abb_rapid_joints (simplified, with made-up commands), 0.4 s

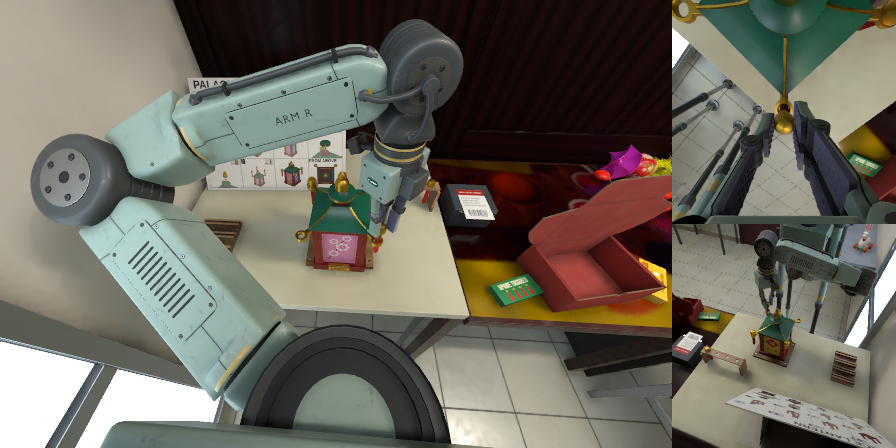R joints -59 105 57 131 -124 -103 54, 512 -56 209, 0 0 -100, 71 -70 0, 20. Torso joints 603. Base. Camera 232 5 547, 63 4 -78, 7 -100 0
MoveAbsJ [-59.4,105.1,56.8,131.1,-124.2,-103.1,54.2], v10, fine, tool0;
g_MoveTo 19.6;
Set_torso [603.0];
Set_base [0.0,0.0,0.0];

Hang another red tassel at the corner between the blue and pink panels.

MoveAbsJ [-61.7,106.1,61.4,134.2,-121.8,-97.8,55.6], v80, fine, tool0;
g_MoveTo 9.8;
Set_base [-0.1,0.0,0.0];
